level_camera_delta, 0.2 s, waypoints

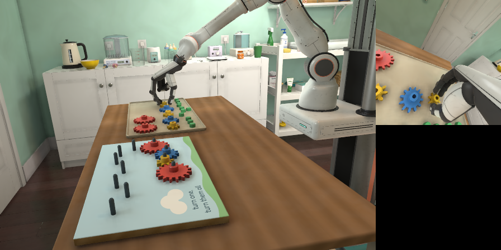R -127 312 1332, -1 100 0, -97 -1 24, 30, tips 22 41 177, 33 92 178, 9 92 178, -14 57 94, -30 56 84. Base. Camera 348, -2 31 95, 100 5 0

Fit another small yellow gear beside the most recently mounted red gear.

R499500500500500500494t500504500i500495500m500496500r500500499l500500500 B500500500
